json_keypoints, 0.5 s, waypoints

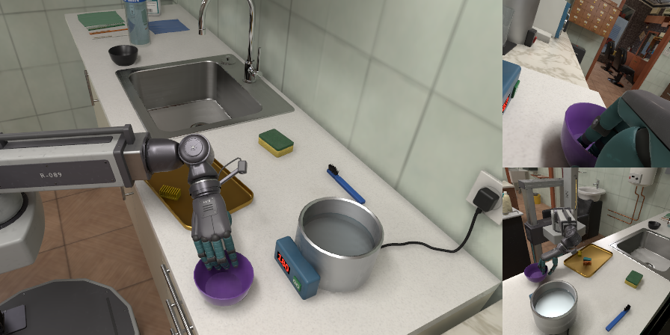R 493 -398 36, 15 -36 -92, -38 -88 28, 15, tips 15 32 122, 21 62 123, 3 61 123, -12 61 120, -27 71 107. Camera 268 -860 676, 38 69 -62, 89 -45 5
{"arm": {"points": [474.3, -354.7, 146.1, 499.2, -382.4, 30.7, 486.0, -413.3, 40.5], "thumb": [15.2, 32.0, 121.9], "index": [21.4, 62.5, 122.8], "middle": [3.5, 61.5, 122.8], "ring": [-12.5, 61.4, 119.9], "little": [-27.3, 71.1, 107.5]}}

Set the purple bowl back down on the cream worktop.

{"arm": {"points": [478.9, -345.8, 186.1, 510.1, -358.9, 66.0, 484.3, -418.9, 85.2], "thumb": [15.2, 14.1, 121.8], "index": [21.4, 80.3, 122.8], "middle": [4.1, 80.3, 122.8], "ring": [-12.5, 81.2, 119.2], "little": [-27.3, 87.6, 105.1]}}
